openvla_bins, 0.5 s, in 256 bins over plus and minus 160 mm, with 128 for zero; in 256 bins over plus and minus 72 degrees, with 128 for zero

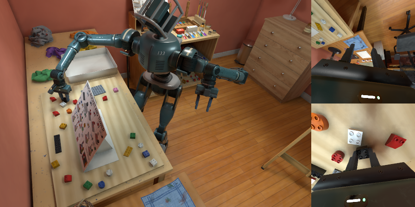R -631 -31 1391, -7 71 70, -98 -17 8, 31. L 249 25 1069, -18 94 30, 97 22 -12, 50. Base. Camera 1037, 7 -70 -71

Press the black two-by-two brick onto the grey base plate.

140 110 119 129 122 122 2 128 128 128 128 128 128 116 128 128 128
